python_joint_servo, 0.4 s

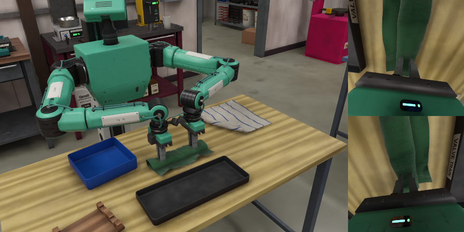R joints 86 23 -87 92 86 -91 -20, 602 -52 34, 0 0 -100, 100 -3 0, 15. L joints 86 29 -87 94 86 -91 -27, 606 99 36, 1 0 -100, -100 4 -1, 16. Torso joints 505. Base. Camera 1462 -489 736, -76 44 -48, 53 85 -4
right.servo_j([1.498, 0.405, -1.525, 1.602, 1.501, -1.586, -0.348])
right.gripper.move(0.015)
left.servo_j([1.495, 0.504, -1.518, 1.648, 1.494, -1.592, -0.470])
left.gripper.move(0.016)
torso.move(0.505)
base.move(0.000, 0.000, 0.000)

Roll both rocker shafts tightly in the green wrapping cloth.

right.servo_j([1.496, 0.368, -1.520, 1.477, 1.494, -1.584, -0.437])
right.gripper.move(0.014)
left.servo_j([1.493, 0.457, -1.512, 1.519, 1.486, -1.589, -0.553])
